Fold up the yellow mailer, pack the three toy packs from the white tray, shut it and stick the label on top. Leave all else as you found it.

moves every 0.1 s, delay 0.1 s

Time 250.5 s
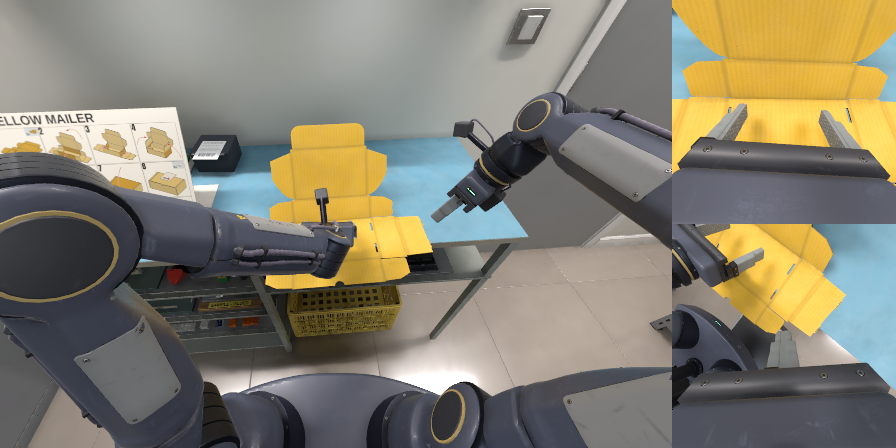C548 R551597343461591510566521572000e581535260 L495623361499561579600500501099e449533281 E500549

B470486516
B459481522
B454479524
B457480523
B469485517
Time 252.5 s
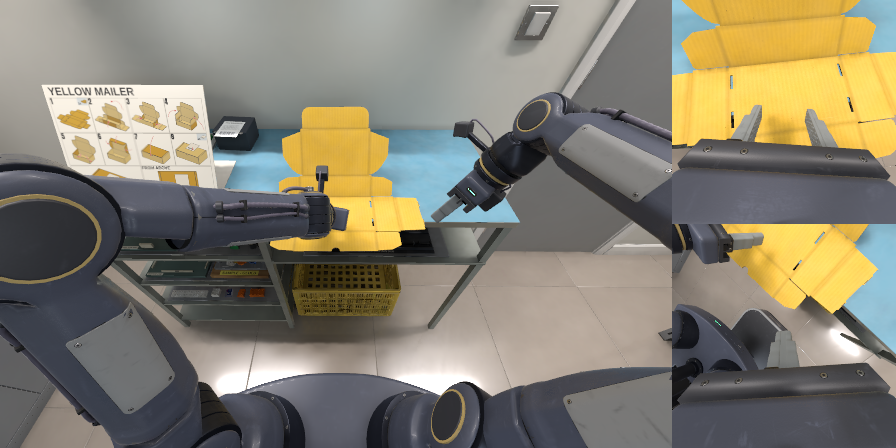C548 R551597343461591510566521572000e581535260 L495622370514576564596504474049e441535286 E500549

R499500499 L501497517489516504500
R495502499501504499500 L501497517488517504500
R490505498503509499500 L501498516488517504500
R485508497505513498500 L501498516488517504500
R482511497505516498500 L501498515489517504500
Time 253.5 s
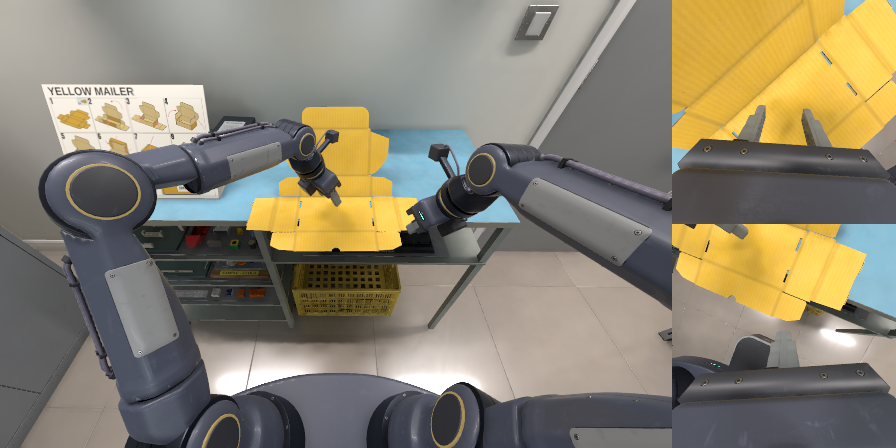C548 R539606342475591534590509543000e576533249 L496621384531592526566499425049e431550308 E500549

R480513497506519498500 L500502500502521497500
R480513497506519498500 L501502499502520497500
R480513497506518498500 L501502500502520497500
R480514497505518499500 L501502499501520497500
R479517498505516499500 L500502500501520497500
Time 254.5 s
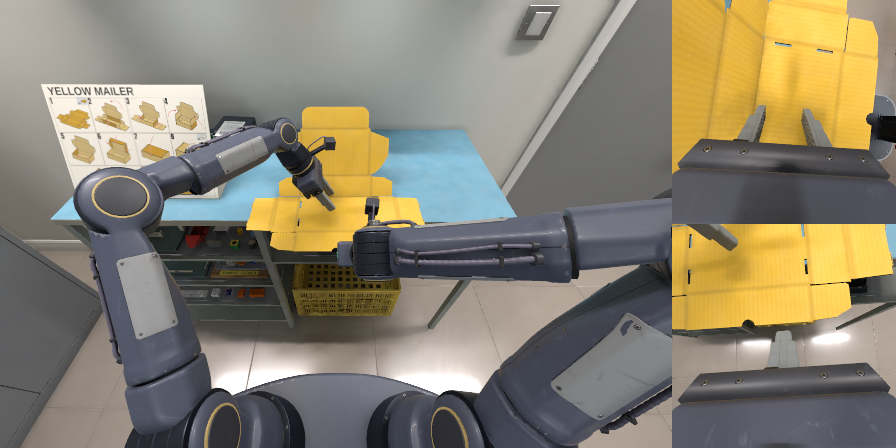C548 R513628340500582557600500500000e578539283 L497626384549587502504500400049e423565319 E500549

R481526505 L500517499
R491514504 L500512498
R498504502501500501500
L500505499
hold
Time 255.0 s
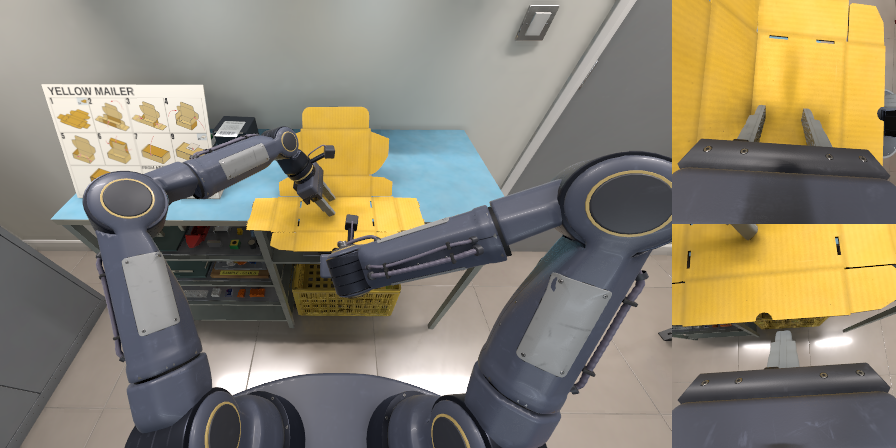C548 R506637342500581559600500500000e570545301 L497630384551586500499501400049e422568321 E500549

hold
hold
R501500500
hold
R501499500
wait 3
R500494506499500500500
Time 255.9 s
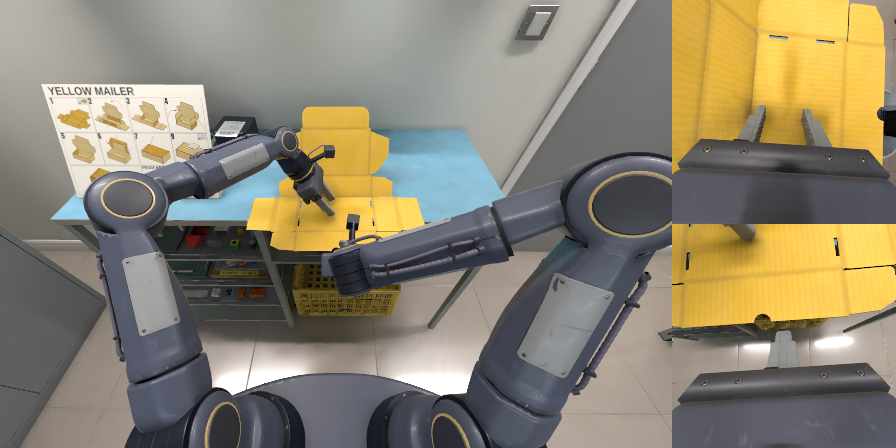C548 R506637343500581559600500500000e570545300 L497630384551586500499500400049e422568321 E500549

R500487513498500500500
R500480514496500500500
R501475511494500500500
R500472514493500500500
R500474518494500500500
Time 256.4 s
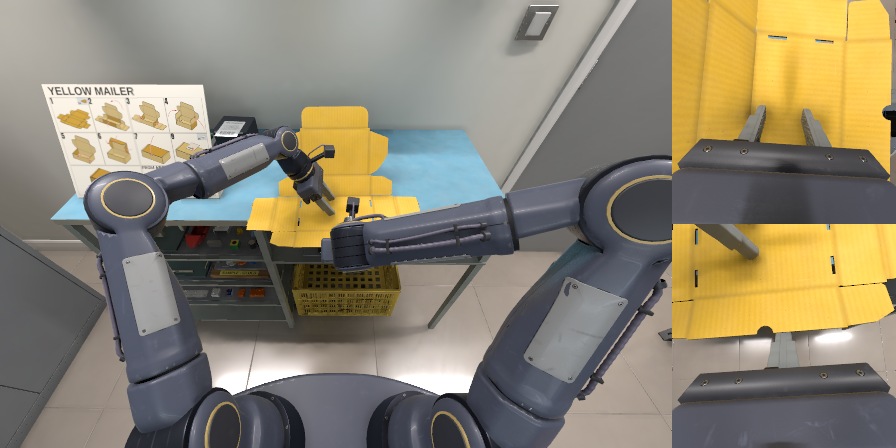C548 R506630347500584554600500500000e573544297 L497630385551586500500501400048e422569321 E500549

R500479523
R500484527501500500500
R500491530505500500500
R500499531508500500500e497507513
R501506529509500500500e497509515
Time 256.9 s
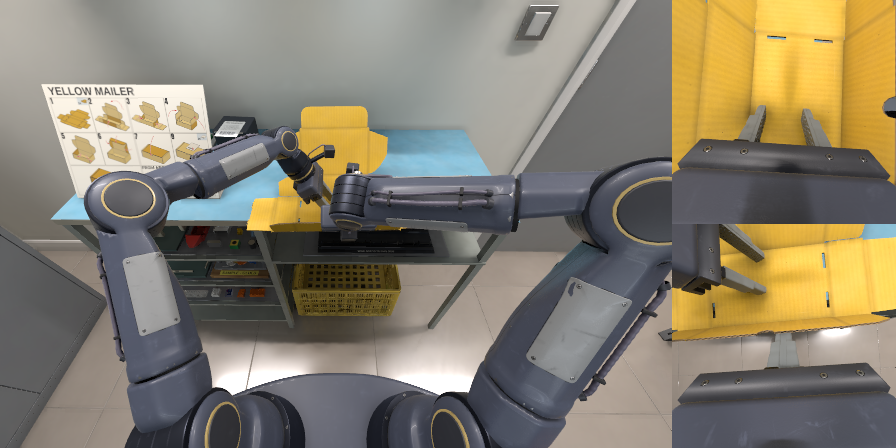C548 R506621358500586550600500500000e574545298 L497630385551586501500501400048e422569322 E500549

R500507522507500500500
R501501500500500500500
R502495478493500500500
R509497465489500500500
R517504464486500500500
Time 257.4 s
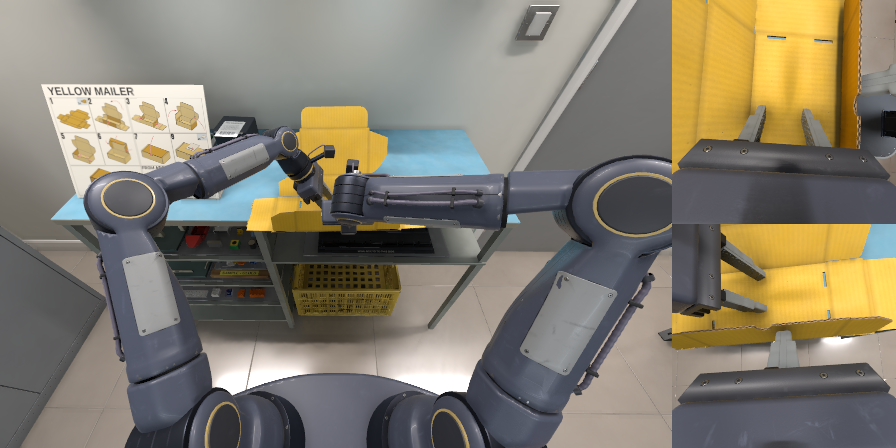C548 R507622362500585553600500500000e574547300 L497630384551586500500501400049e422569321 E500549

R529510470486500499500
R538511477487500499500
R543510486492500500500e523498475
R545509492e521497471
R543507496
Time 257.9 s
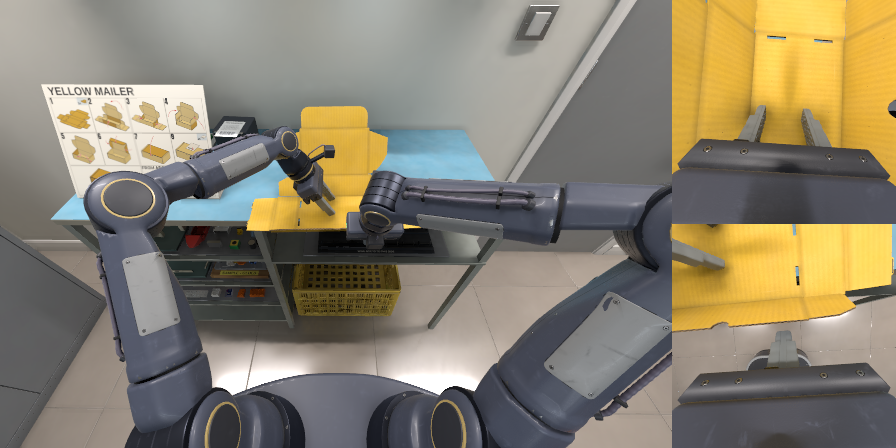C548 R522626349500594535600500501000e584544289 L497630384551586500500501400049e422569321 E500549

R537505498
R523503499
hold
hold
hold
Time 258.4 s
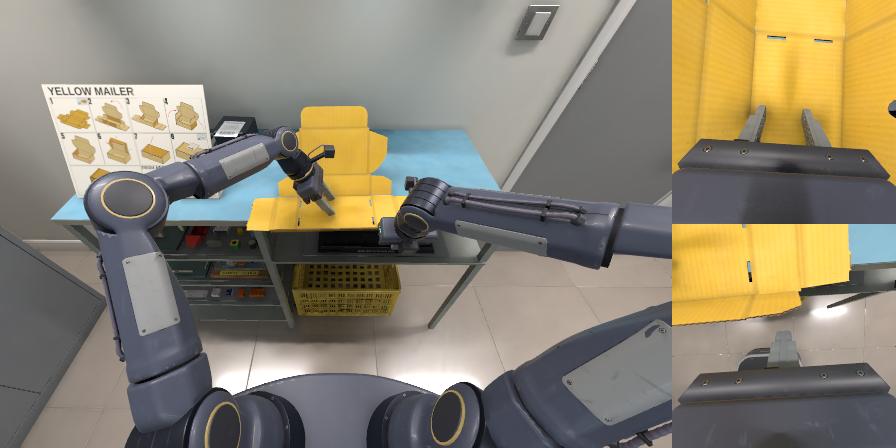C548 R536628348499594534600501501000e588542278 L497630384551586500500501400049e422569321 E500549

hold
hold
R500500499
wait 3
R502494510500500501500
R504490522500500503500
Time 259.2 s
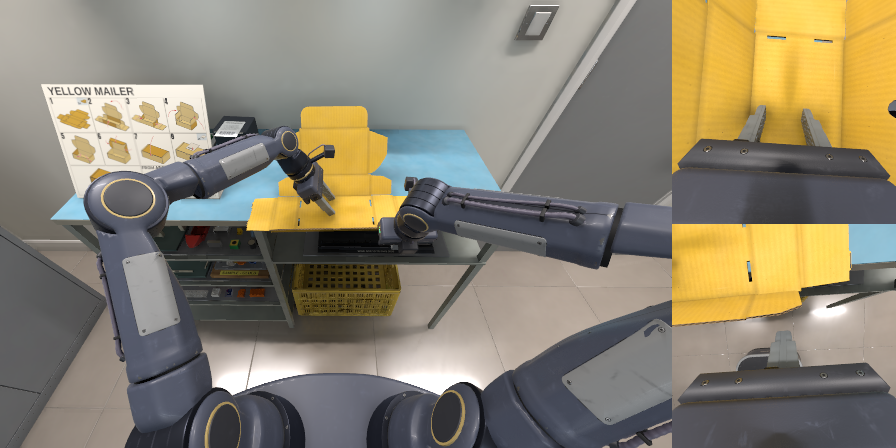C548 R536628348499594534600500501000e588542278 L497630384551586500500501400048e422569321 E500549

R504491530500500504500
R501495532500500504500
R497500533500500504500e507517529
R493505532501500504500e505519531
R486509530501500504500
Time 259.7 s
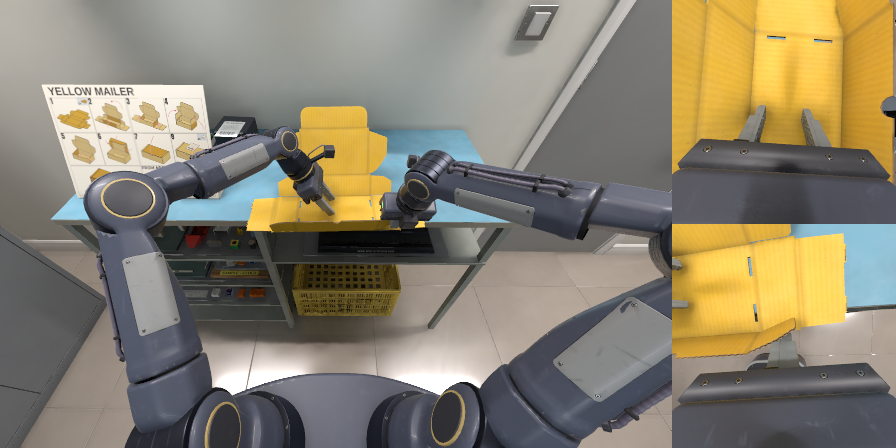C548 R537625364493594534600508501000e591547287 L497630385551586501500501400049e422569322 E500549

R480511527500500504500
R472503519500499505500
R469500512500499504500
R470499503501499504500
R475499498501499504500
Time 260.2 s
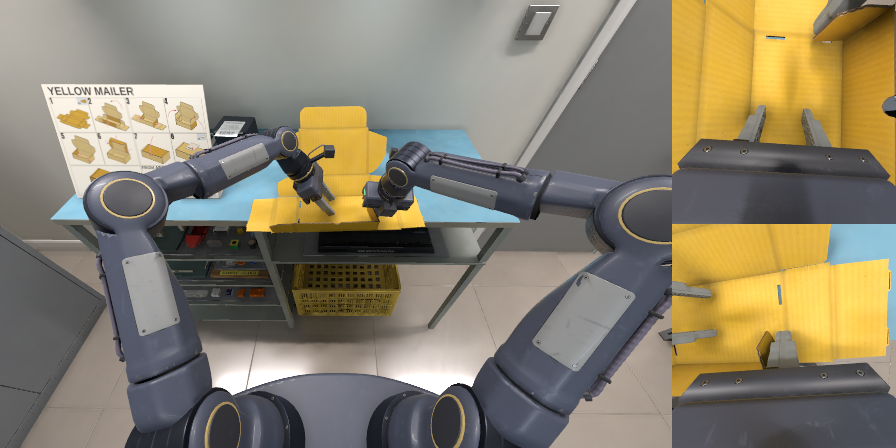C548 R523628375485593533599515502000e587555302 L497630384551586500500500400049e422568321 E500549

R495498499501495504500
R514497505501490504500e520510496
R530492511502486505500e531516492
R534488513502483506500
R534486516502482506500
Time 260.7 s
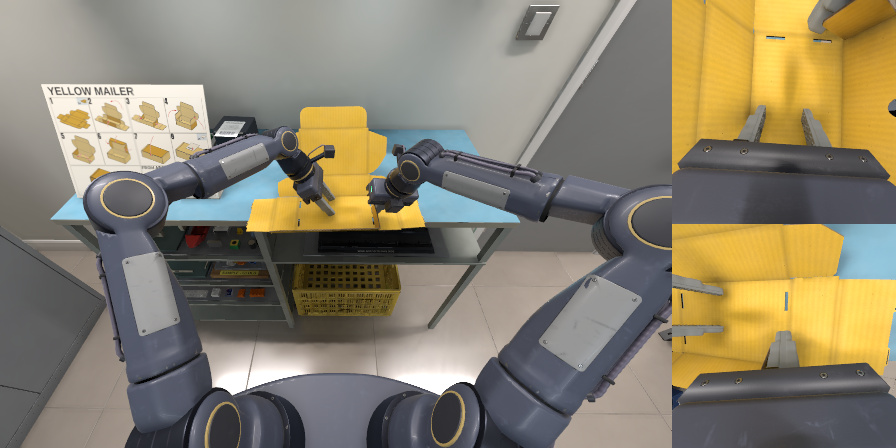C548 R528626377473591532596522517000e593558301 L497630384551586500500500400049e422568321 E500549

R531487520502482506500
R528491525503482506500
R525495528503482506500
R524497531502482506500
R522498533502483506500
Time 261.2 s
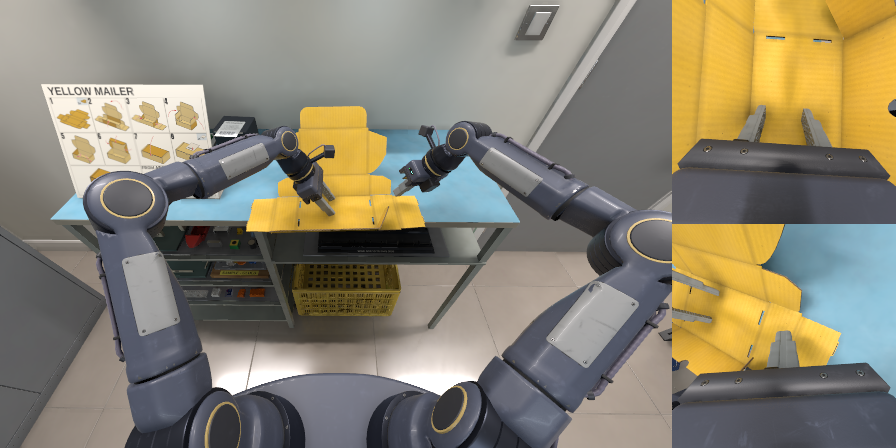C548 R545621391452585522580532550000e604575307 L497630384551586500500500400049e422568321 E500549

R516503537502486504500
R507507542502491502500e471531540
R491513541501496501500
R478516536
R468515520
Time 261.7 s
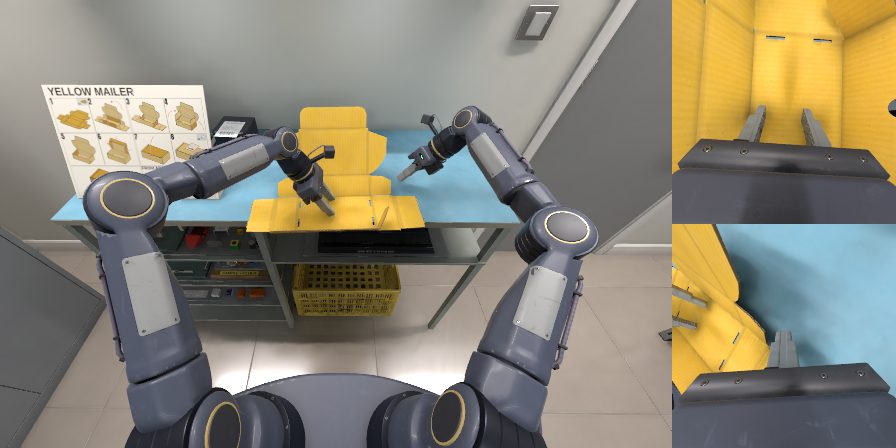C548 R546625409444582516570536562000e594588322 L497630384550586500500500400049e422568321 E500549

R467510504
R479499488
R493489478
R501487471
R501493468e526490478
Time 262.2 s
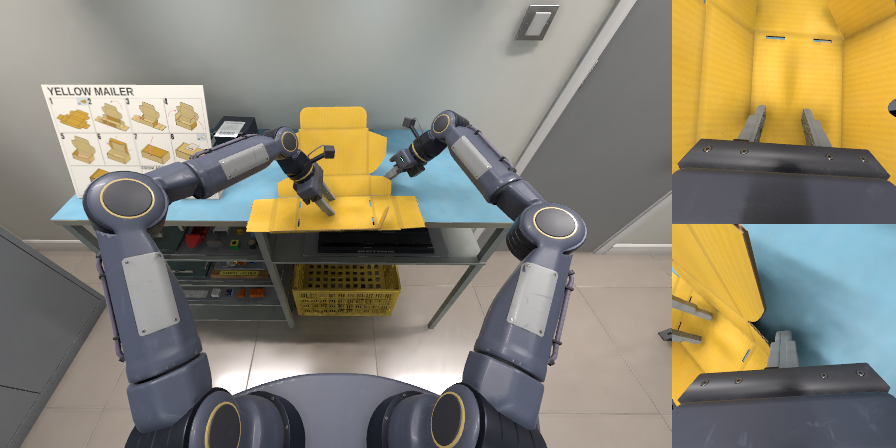C548 R536625405445582517571535562000e593586322 L497630384551586500500500400049e422568321 E500549

R499501467e525494479
R494506467
R487506470
R480508473
R474506480
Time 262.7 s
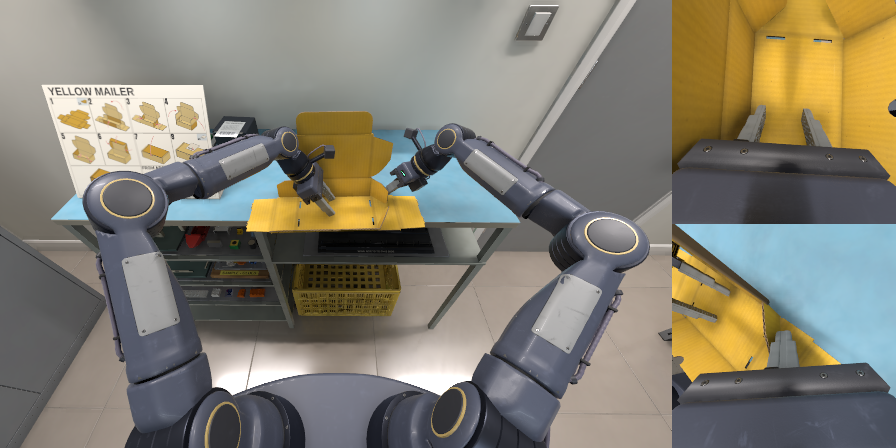C548 R533627391445582517571535562000e602582313 L497630384551586500500501400049e422568321 E500549

R470501487
R470499495
R474499501
R485499503
R494499502
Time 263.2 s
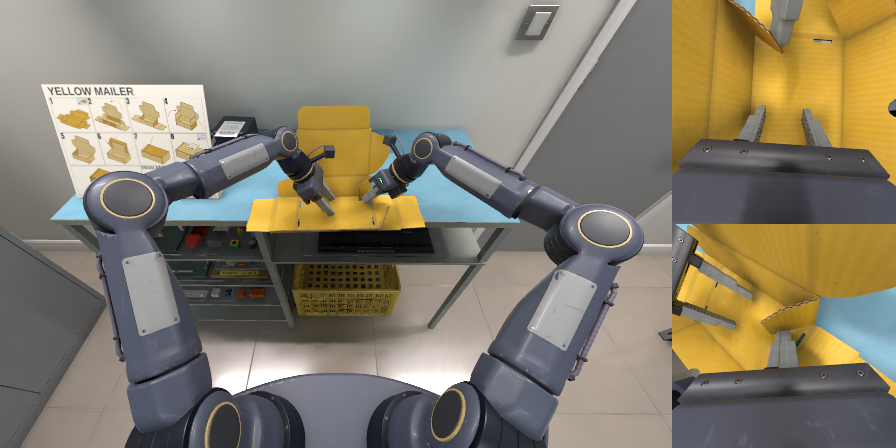C548 R520627388445582516571535562000e599579315 L497630384551586500500500400049e422568321 E500549

R499499500
Re501505502
hold
hold
hold
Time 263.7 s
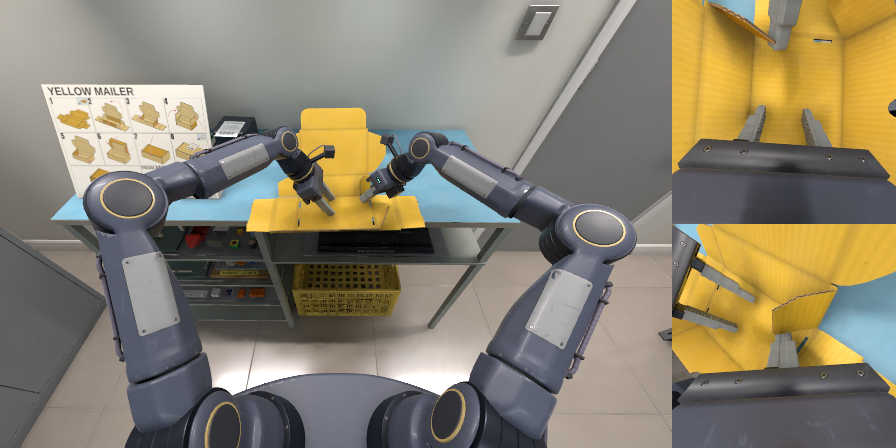C548 R519627388445582516570535562000e598581316 L497630384551586500500500400049e422568321 E500549

R510498495503504498500
R521496491505509497500
R530490487506514495500
R532485486506516494500
R532484483507517494500
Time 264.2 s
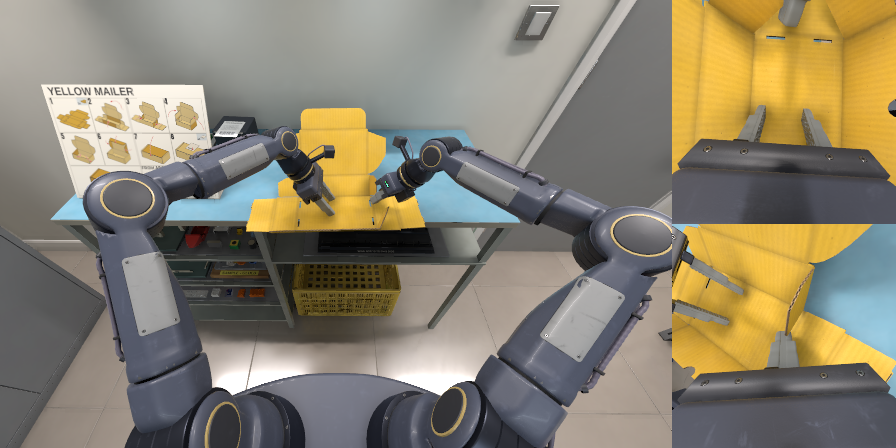C548 R528625385453583529580527553000e602574307 L497630384551586500499500400049e422568321 E500549

R531487481507516494500
R530492477507516494500e498465454
R529498474507516494500e492465454
R528502472507516494500e484464454
R528504471507516494500e475464455
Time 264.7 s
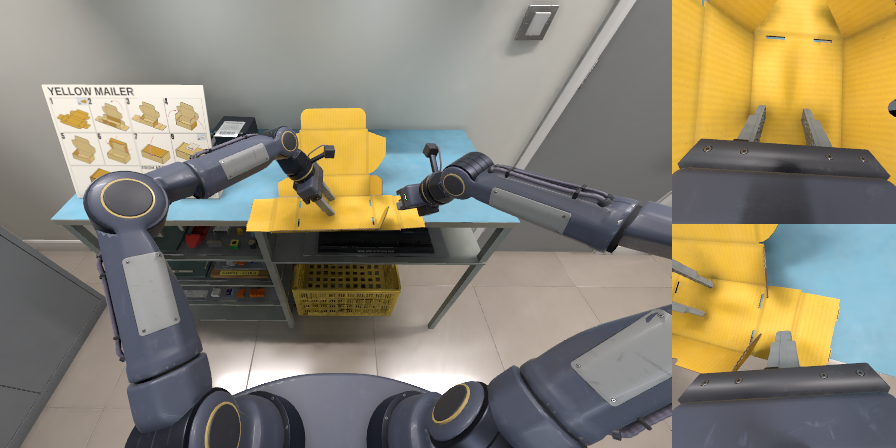C548 R544621374474582551595512529000e602554284 L497630384550586500499500400049e422569321 E500549

R528505471507517494500
R526507473506516494500
R521519478505513495500
R515531485503508497500
R507535496501504499500
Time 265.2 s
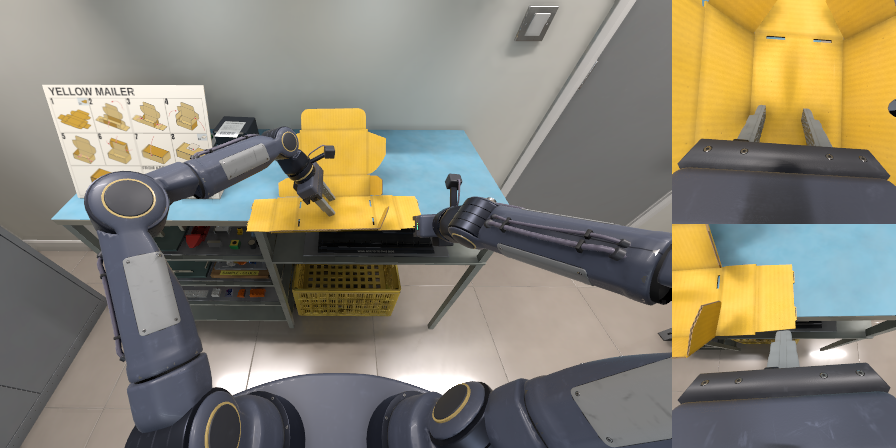C548 R557627361497577564600500504000e588539265 L497630384551586500499501400049e422569322 E500549

R502531505
R499520514
R499506518e513515521
R498488514
R496473508
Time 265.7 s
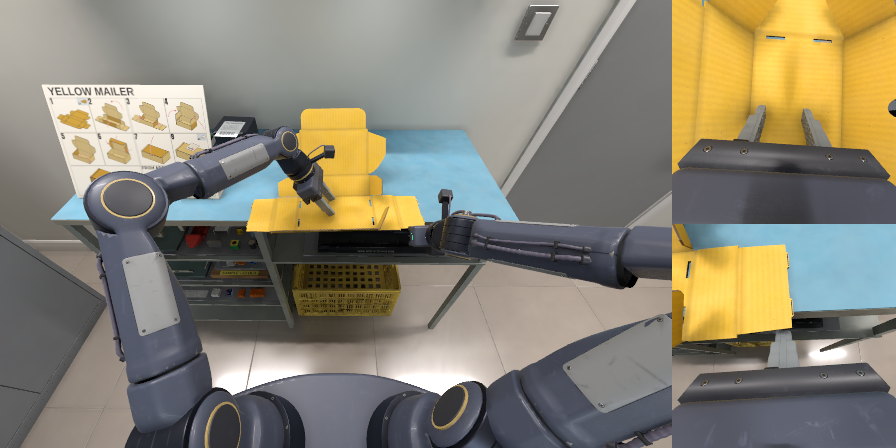C548 R557638366499577564600500502000e594545277 L497630384551586500499500400049e422568321 E500549

R489463505501500500500
R482461504
R473461502
R468466500
R462471500
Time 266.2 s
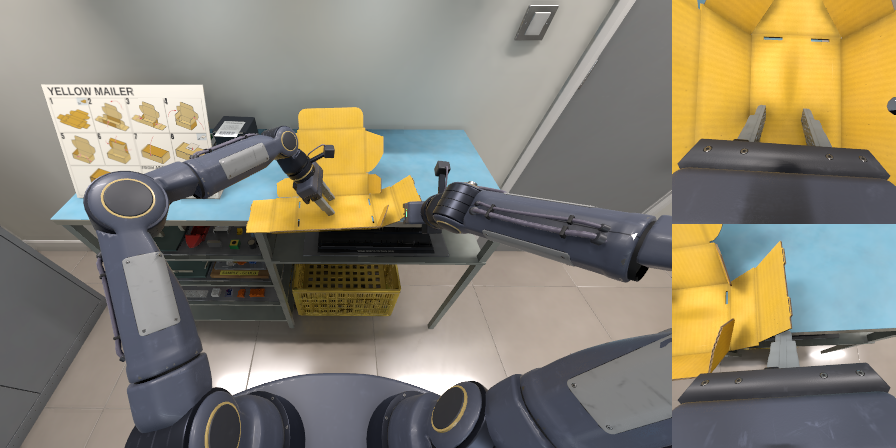C548 R550620368499577564600500501000e590541272 L497630385550586500500501400049e422568321 E500549

R460478500e498503517
R457484499e498506525
R456490499e495507531
R456497499e491508534
R460501499500500500522e489508533
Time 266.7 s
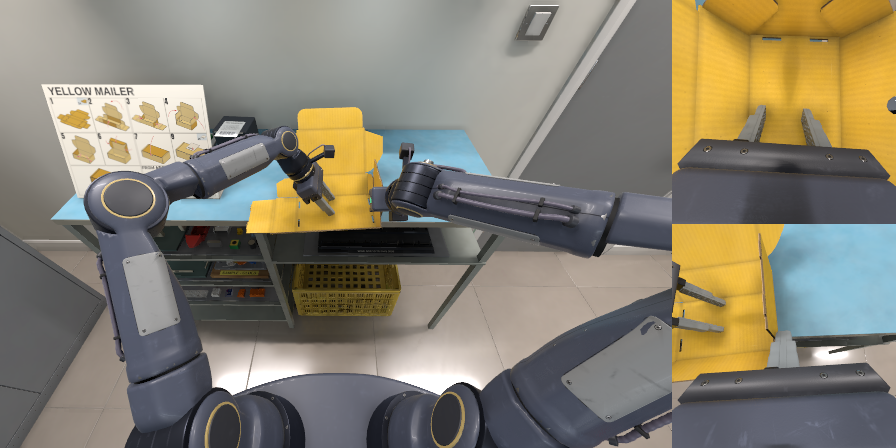C548 R529611367499577564600500502000e587542280 L497630384550586500500501400049e422569321 E500549

R467492503
R477482507501499501540
R487489506501499501540
R495505503501500501540
R502517500500500501540
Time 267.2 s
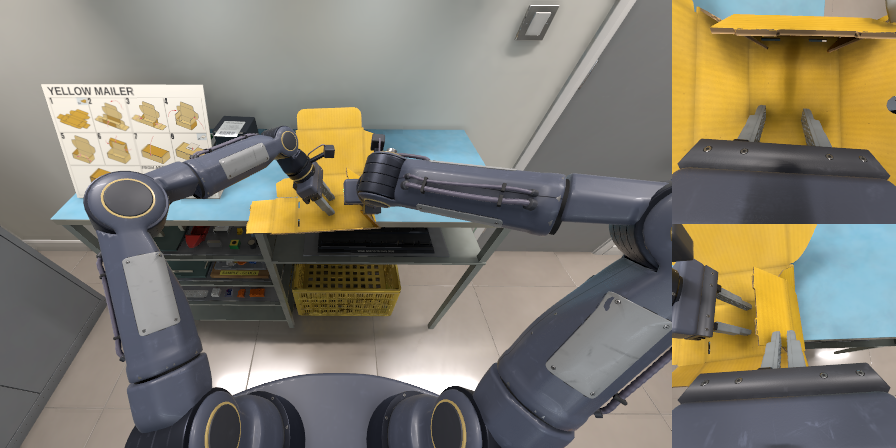C548 R518609369500577564600499501023e582545292 L497630384550586500500501400049e422568321 E500549

R504520500500499501540
R504521499500499500540
R502521499500500500537
R503519499
R506516499
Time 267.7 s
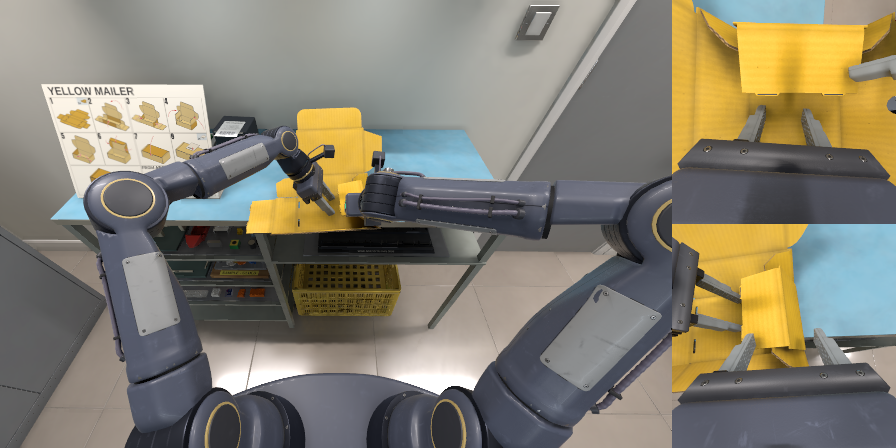C548 R519619369499577564600500502088e583546294 L497630384551586500500501400049e422568321 E500549

R506510499
hold
hold
hold
R503486499499500499467e504499495
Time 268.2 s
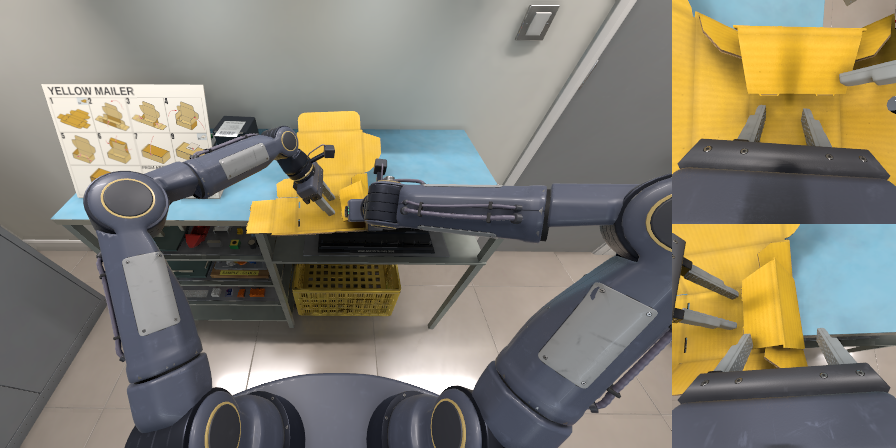C548 R520622369498577564600501502089e583547294 L497630384551586500500501400049e422568321 E500549

R506472496498500499500e505494486
R511462488496500499500e506488473
R515463479495500499500e505486464
R518470472494500500500e504485457
R518480470494500500500e501486457 L501502498500500501460
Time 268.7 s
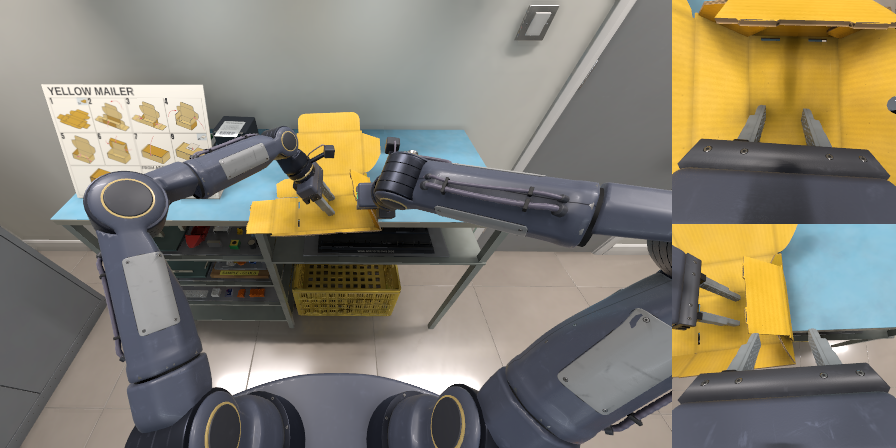C548 R526606362499581558600500502056e586541279 L497630384551586500500501400049e422568321 E500549

R512490480e499492472 L501489499500499501460
L500472500500498500460
L496458499500496500500
R499500500499500500500 L491457495499494500500e497484487
R493501505496500500500 L488467491499489501460
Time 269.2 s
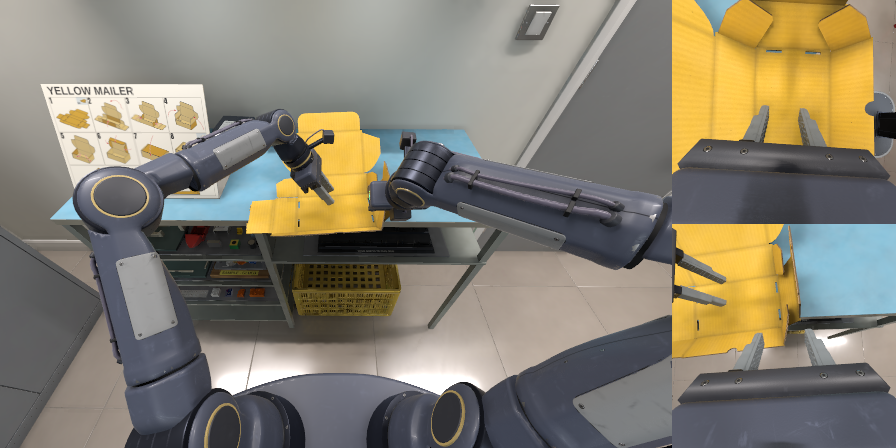C548 R529603357499583556600500502056e586539271 L496618384550587502503500400033e423565319 E500549

R485503512491500500500 L485481490499483501500
R477505520487501500500 L484490487498480502500
R472506524484501499500 L481493485498480502500
R471508525483500499500 L480494484498480502500
R474511525483500499500 L479494484498480501500
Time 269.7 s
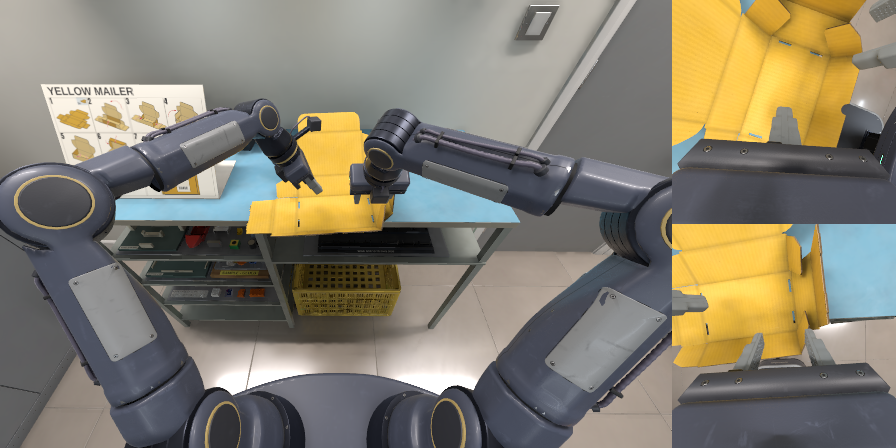C548 R519606366499593537600500502056e583546294 L488610378545588514533498406000e418554306 E500549

R482519527486500500500 L480494483498480501500
R488527529491500500500e479530540 L480495483498480502500
R495536527494500500500 L481495483498480502500
R498540521496500500500 L482496483498481502500
R500536511 L482497483498480502500
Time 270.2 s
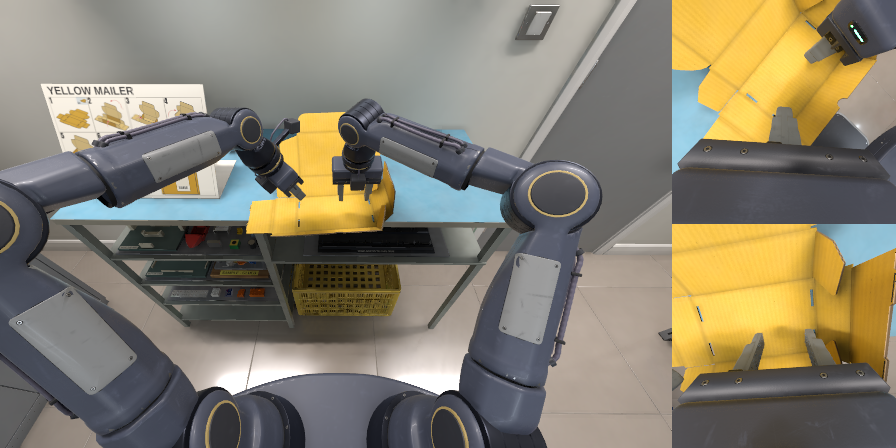C548 R512621380500599517600500502056e571563319 L477608369534590527567496426000e417542287 E500549

R500530503 L483499482498480502500
R501522499 L486501481498480502500
R501518499 L487503480498481502500
R501510499 L488506480498480502500
R500507499 L489508480498480502500
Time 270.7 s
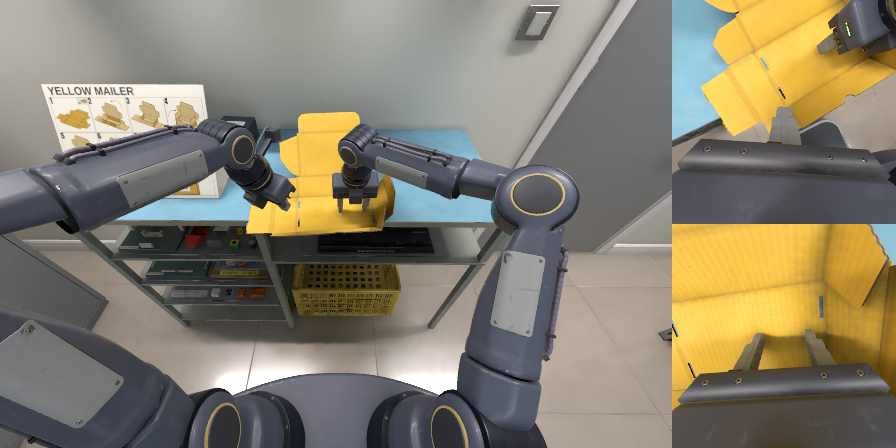C548 R512631382500598518600500502056e571566321 L469608361522592533587497452000e418538276 E500549

L491510480498480502500
L492511479498480501500
L492512479498480501500
L493514480498480502500
L494520484499483502500
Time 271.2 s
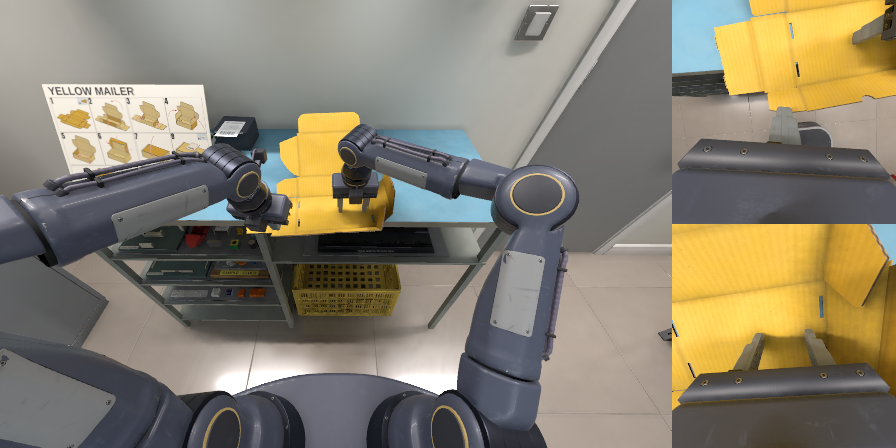C548 R512631382500598518600500502056e571566322 L464615350505593535599499489000e420535268 E500549

L495527489499486501500
L498530497
L500528503499497500500
L501518503
hold
